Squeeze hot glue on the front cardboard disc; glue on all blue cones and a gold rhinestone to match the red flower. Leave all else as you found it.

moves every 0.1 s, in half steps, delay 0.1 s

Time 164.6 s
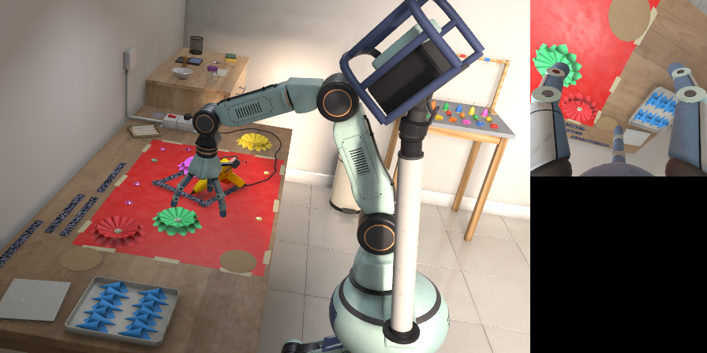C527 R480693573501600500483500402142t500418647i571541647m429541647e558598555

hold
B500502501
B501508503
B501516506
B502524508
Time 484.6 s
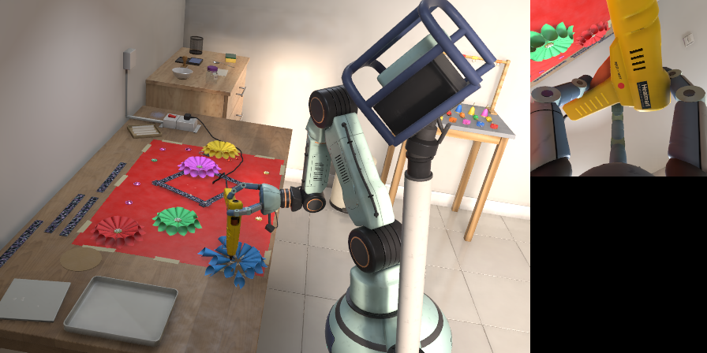C527 R500701591401512490494413451068t500451646i558531648m490504643e559610572

R522498478t500512499i487490502m504496498
R524498477t500510500i490493502m502497499
R520500482t500510500i492495502m501496499
R511500487t500510500i493496502m501496499
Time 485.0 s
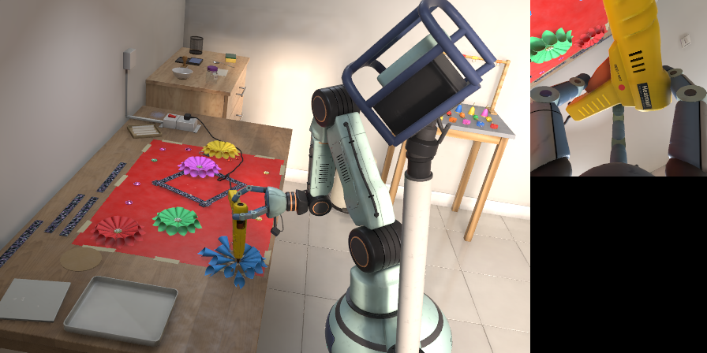C527 R505701587401512490494413451073t500447647i560532648m488506645e561609571

Rt500509500i494496502m501497499
R503500499i495497502m500497499
Rt500509499i495497501
R500498500
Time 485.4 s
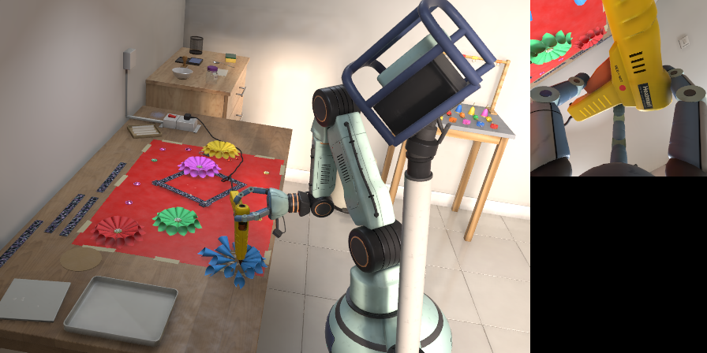C527 R506701586401512490494413451076t500446647i562533648m488508645e561609571

Rt500508500
Rt500509500i496497501m500495499
Rt500509500
R502500501502500501500t500520498i485490502m508489494
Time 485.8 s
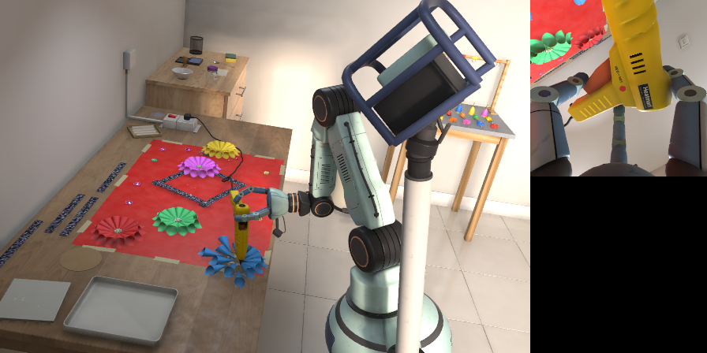C527 R506701586401512490494413451077t500445647i561534648m487508645e561609571

R503498503505500504500t500531494i469480500m519483484
R502496505t500535493i463477499m523480481
R503498508t500536491i462476496m524480481
R503500508i463476496m523482483
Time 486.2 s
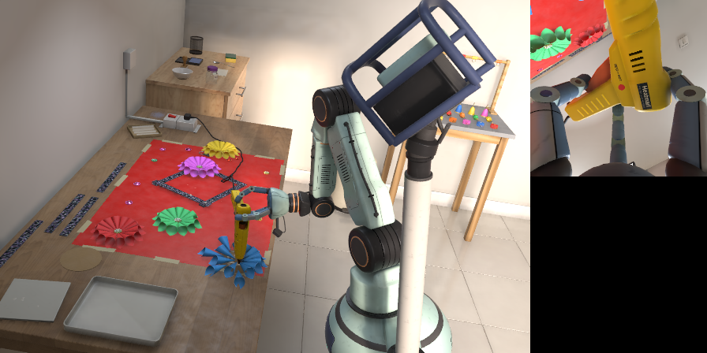C527 R506701587401510490496414449068t500450646i558531648m490504643e561610572

R501500507m523484483
Rt500532492m523487483
hold
hold
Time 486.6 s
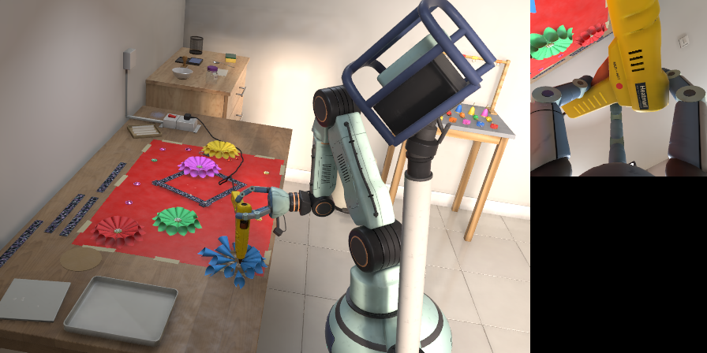C527 R506701588401510490496414449065t500453646i556530648m490501644e561610573

Rt500530492i466476496
hold
hold
R484498513t500522495i475481498m516492490
R466498525t500517497i482485500m511495494
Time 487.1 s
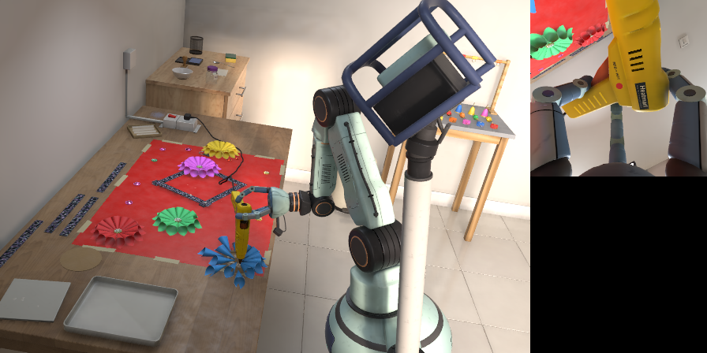C527 R506701588401511490496414449064t500453646i556530648m490502644e561610573

R460500531t500514498i486488500m506497497
R465500529t500512499i487491502m504496498
R475498520500502500500t500512499i488493502m503495498
R487498510t500512499i490495502m502493497
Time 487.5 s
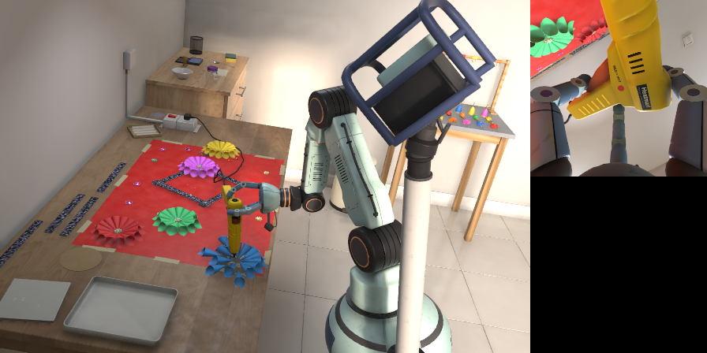C527 R498701595401510490496414449071t500448646i560531647m490507645e558612573

R494498504t500512499
Rt500511499i491495501m502494497
Ri492495502m502494498
Rt500510499
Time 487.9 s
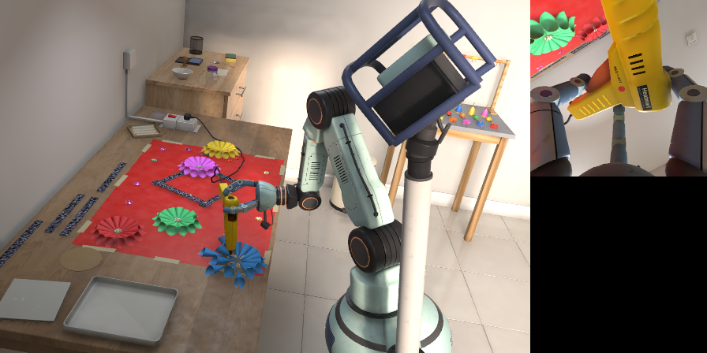C527 R497701595401510491496414449073t500448646i560532647m489507645e558612573

Ri493495501m501494498
hold
Ri493496501m501493498
R502500501499500502500t500516499i489493502m504491496
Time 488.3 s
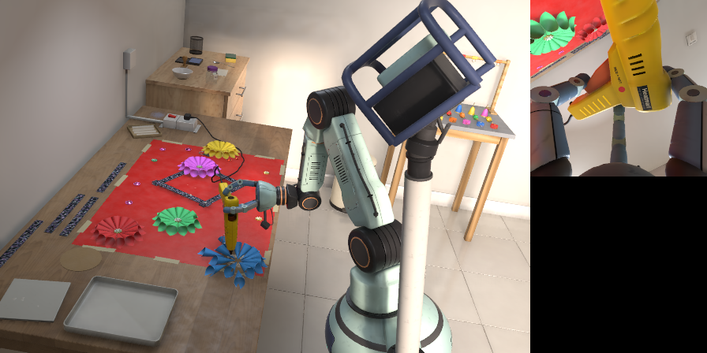C527 R497701595401510491496414449074t500447646i560532647m489507645e558612573

R503500503500504504500t500526495i475485501m515485488
R504500506500508506500t500536492i462477498m524480479
R503500508t500535491i462476497m524480479
R503498510
